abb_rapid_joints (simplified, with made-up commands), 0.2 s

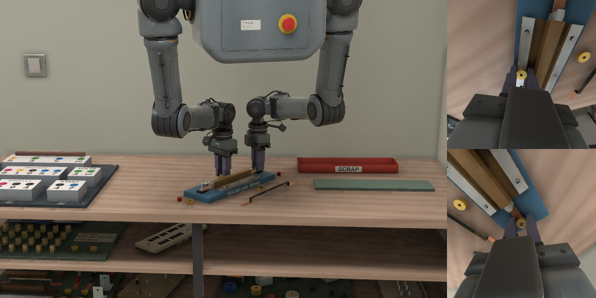R joints 9 2 -11 79 -48 -85 -41, 440 -139 45, 0 0 -100, 99 17 0, 22. L joints 7 -3 -33 79 -18 -86 -9, 393 -2 44, 1 0 -100, -86 -50 -1, 23. Torso joints 635. Base. Camera -1661 488 713, 94 -23 -27, -24 -97 -1
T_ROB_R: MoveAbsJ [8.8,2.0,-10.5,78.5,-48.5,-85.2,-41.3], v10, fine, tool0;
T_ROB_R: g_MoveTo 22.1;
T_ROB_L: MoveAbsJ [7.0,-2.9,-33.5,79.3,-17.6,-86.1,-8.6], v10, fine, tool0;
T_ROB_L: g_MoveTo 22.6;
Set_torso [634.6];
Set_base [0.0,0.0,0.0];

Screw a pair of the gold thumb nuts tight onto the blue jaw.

T_ROB_R: MoveAbsJ [8.7,2.1,-10.6,78.7,-48.3,-85.1,-41.1], v10, fine, tool0;
T_ROB_R: g_MoveTo 0.0;
T_ROB_L: MoveAbsJ [6.8,-3.0,-33.4,79.3,-17.8,-86.3,-8.8], v10, fine, tool0;
T_ROB_L: g_MoveTo 0.0;
Set_base [0.2,-0.1,0.0];
